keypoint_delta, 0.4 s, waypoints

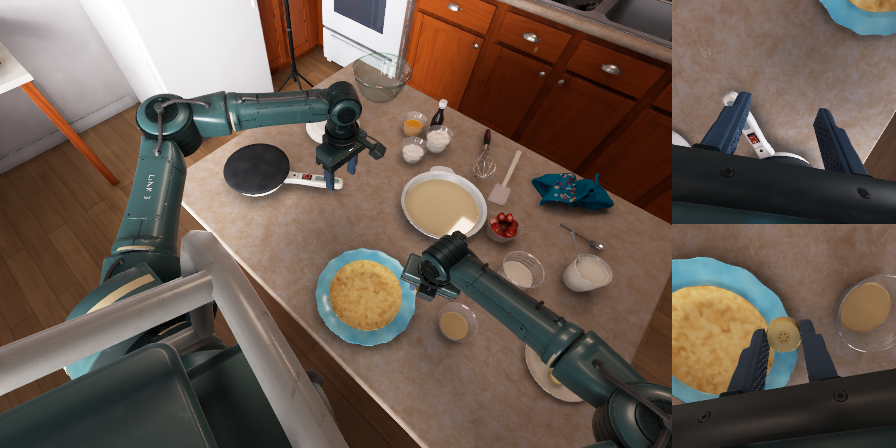R 192 703 266, 5 99 11, 91 0 -42, 30. L 10 606 509, -1 100 0, -71 -1 -70, 60. Base. Camera 811, 0 85 53, 100 0 0

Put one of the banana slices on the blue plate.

R369514544495499493492499511 L500500500500500500500500500 B500500500
